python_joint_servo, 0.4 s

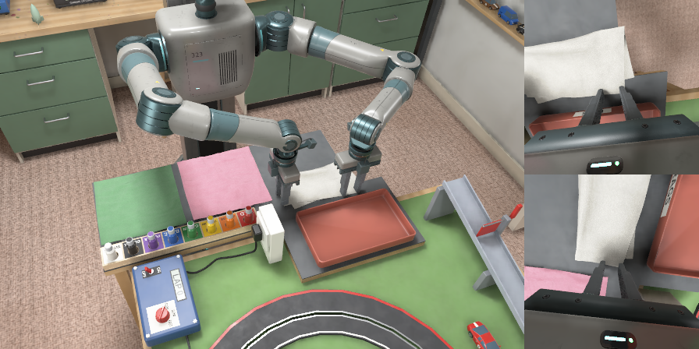R joints 107 3 -113 93 -73 68 -5, 554 82 19, 0 0 -100, 100 -1 0, 31. L joints 85 50 -84 104 87 -93 53, 597 296 17, -1 0 -100, 1 100 0, 37. Torso joints 558. Camera 1376 -290 1130, -62 23 -75, 33 94 1
right.servo_j([1.859, 0.049, -1.969, 1.626, -1.282, 1.185, -0.096])
right.gripper.move(0.031)
left.servo_j([1.477, 0.873, -1.459, 1.817, 1.524, -1.625, 0.933])
left.gripper.move(0.037)
torso.move(0.558)

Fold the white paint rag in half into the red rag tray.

right.servo_j([1.850, 0.047, -1.974, 1.622, -1.290, 1.179, -0.095])
left.servo_j([1.466, 0.872, -1.462, 1.813, 1.515, -1.615, 0.931])
